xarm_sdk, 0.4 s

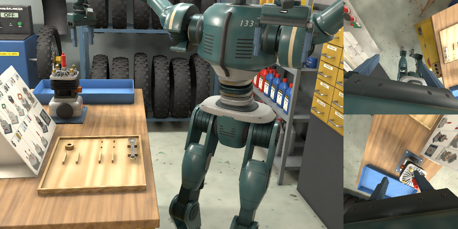R 158 -626 342, -1 -1 -100, 98 -20 -1, 69. L 345 233 440, 0 0 -100, 0 -100 0, 110. Base. Camera 1278 451 617, -81 -46 -36, -51 86 3
right.set_servo_cartesian([157.6, -625.8, 342.5, -179.6, 0.4, 78.7])
right.set_gripper_position(536)
left.set_servo_cartesian([345.4, 233.1, 439.7, -180.0, 0.1, 0.0])
left.set_gripper_position(850)
base.move(0.0, 0.0, 0.0)

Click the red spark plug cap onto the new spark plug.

right.set_servo_cartesian([141.7, -571.4, 344.1, -179.3, -0.2, 78.7])
right.set_gripper_position(612)
left.set_servo_cartesian([345.4, 233.0, 439.6, -180.0, 0.0, 0.0])
base.move(-0.1, 0.0, 0.0)
